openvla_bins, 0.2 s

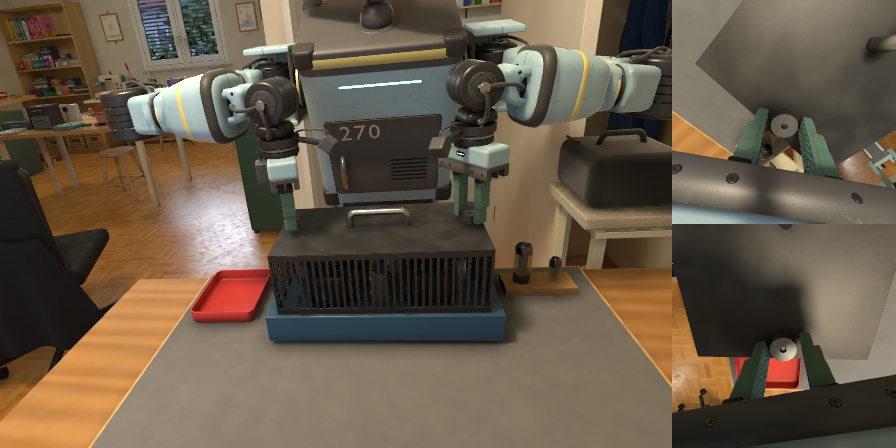R -81 -8 773, 10 91 41, 14 40 -91, 34. L 228 -20 729, 10 91 41, -46 -33 83, 34. Base. Camera 691, -9 -91 -41

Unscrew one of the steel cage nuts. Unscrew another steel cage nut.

128 128 128 127 122 125 0 128 128 128 127 122 125 0 128 128 128
